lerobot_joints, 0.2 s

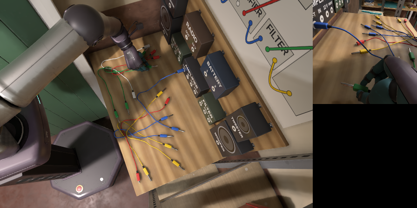R joints -23 83 26 67 102 -78 17, 571 201 36, 51 -12 -85, -23 -97 0, 2, tips 15 35 124, 16 58 125, 7 46 63, -10 42 56, -22 42 51. Torso joints 840. Base. Camera 404 -233 892, 15 27 -95, 92 -38 4
{"j1.pos": -23.5, "j2.pos": 83.2, "j3.pos": 26.4, "j4.pos": 67.1, "j5.pos": 101.9, "j6.pos": -77.7, "j7.pos": 17.1, "grip.pos": 2, "thumb_x.pos": 15.3, "thumb_y.pos": 35.1, "thumb_z.pos": 124.1, "index_x.pos": 15.8, "index_y.pos": 58.3, "index_z.pos": 125.2, "middle_x.pos": 6.8, "middle_y.pos": 45.6, "middle_z.pos": 63.0, "ring_x.pos": -10.5, "ring_y.pos": 42.2, "ring_z.pos": 56.0, "little_x.pos": -22.0, "little_y.pos": 41.7, "little_z.pos": 50.9, "t1.pos": 839.5, "forward.pos": 0.0, "left.pos": 0.0, "turn_left.pos": 0.0}

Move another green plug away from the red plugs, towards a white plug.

{"j1.pos": -23.5, "j2.pos": 82.4, "j3.pos": 26.6, "j4.pos": 72.6, "j5.pos": 105.2, "j6.pos": -78.7, "j7.pos": 25.8, "grip.pos": 0, "thumb_x.pos": 15.8, "thumb_y.pos": 44.8, "thumb_z.pos": 120.9, "index_x.pos": 16.9, "index_y.pos": 48.9, "index_z.pos": 122.0, "middle_x.pos": 6.7, "middle_y.pos": 44.7, "middle_z.pos": 63.5, "ring_x.pos": -10.3, "ring_y.pos": 42.0, "ring_z.pos": 56.0, "little_x.pos": -21.4, "little_y.pos": 41.2, "little_z.pos": 51.2, "t1.pos": 840.3, "forward.pos": 0.0, "left.pos": 0.0, "turn_left.pos": 0.0}
